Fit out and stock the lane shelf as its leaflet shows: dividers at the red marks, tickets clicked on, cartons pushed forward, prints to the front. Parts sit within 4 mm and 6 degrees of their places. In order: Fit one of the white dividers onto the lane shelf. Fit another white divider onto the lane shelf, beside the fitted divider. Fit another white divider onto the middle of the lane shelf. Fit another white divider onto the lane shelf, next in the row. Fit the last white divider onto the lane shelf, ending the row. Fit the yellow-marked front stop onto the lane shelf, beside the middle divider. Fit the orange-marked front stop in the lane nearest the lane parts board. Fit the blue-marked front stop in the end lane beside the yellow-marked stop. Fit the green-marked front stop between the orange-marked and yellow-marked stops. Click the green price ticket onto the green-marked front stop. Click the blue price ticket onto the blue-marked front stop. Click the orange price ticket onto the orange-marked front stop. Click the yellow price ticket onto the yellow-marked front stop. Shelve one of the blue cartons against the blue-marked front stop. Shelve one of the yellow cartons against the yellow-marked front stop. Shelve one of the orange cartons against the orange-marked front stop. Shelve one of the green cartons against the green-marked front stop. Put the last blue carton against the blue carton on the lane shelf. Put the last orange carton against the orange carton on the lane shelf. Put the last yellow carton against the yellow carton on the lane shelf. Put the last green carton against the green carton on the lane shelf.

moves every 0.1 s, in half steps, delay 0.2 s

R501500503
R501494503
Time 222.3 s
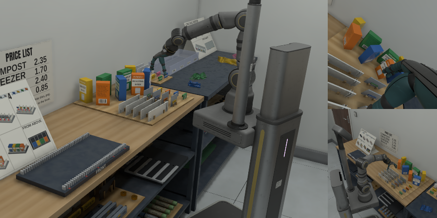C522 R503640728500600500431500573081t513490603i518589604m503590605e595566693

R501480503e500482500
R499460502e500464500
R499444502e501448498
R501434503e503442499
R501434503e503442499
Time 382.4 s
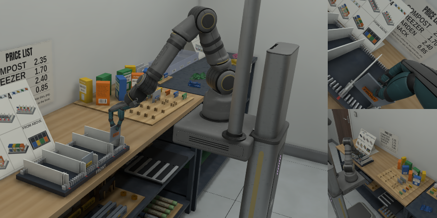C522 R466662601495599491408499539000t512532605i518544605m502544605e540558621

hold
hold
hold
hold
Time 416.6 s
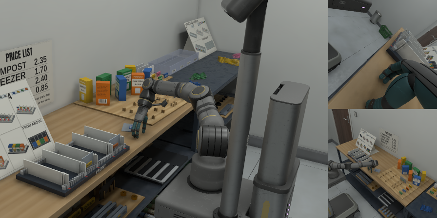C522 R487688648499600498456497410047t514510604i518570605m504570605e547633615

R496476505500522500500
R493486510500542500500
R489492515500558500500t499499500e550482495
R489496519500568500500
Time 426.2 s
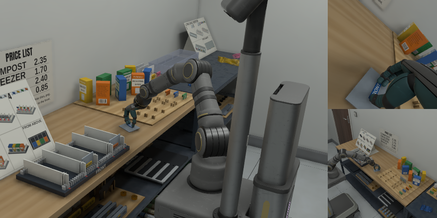C522 R476686667500600500431500573026t513521604i518557605m504561606e541602598

R511498490499454502500
R513498486499454502500
R513498484499454502500
R513498484500454500500
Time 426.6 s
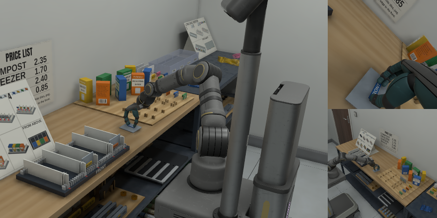C522 R477686665499600500416500554026t513521604i518557605m504561606e551606603

R514498482500454500500
R517498481500454500500
R518498479497454501500
R518498479497454501500
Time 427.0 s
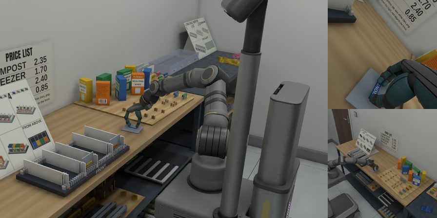C522 R479686662499600500405500532026t513521604i518557605m504561606e558611606

R518500479497454501500
R518500477497454501500e526536516
R518500477500454500500e522534514
R518500477500454500500
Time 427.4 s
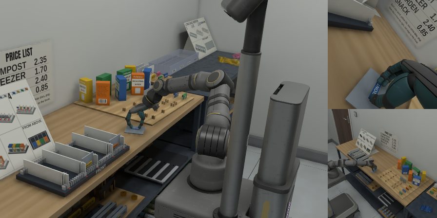C522 R482686659499600498400499508026t513521604i518557605m504561606e562616609

R518500477500454500500
R520500478498454499500
R521500476498454499500
R519498476498456499500
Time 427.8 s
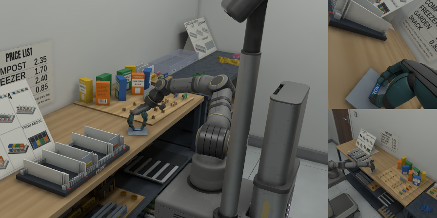C522 R485686656500600498401499483026t513521604i518557605m504561606e565621610

R519500476498454499500
R518498477498454499500
R517500477498454499500
R518498479500456500500
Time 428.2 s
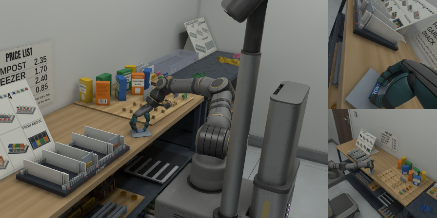C522 R488686652500600498409499460026t513521604i518557605m504561606e565624612

R518500479500456500500
R515500480500454500500
R515500480498454499500
R514500482498454499500
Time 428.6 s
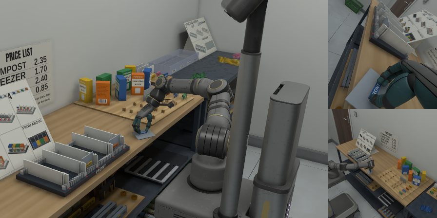C522 R491685649501600498421499439026t513521604i518557605m504561606e563626613

R513500484498454499500
R512500483498454499500
R511498485500454500500
R510498487500456500500
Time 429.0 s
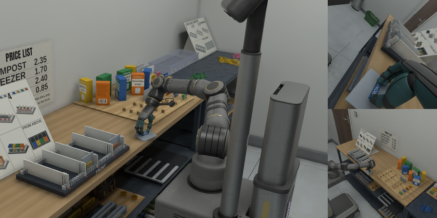C522 R493686646501600497438499421026t513521604i518557605m504561606e560628614

R508498492501468498500
R502500494
hold
hold
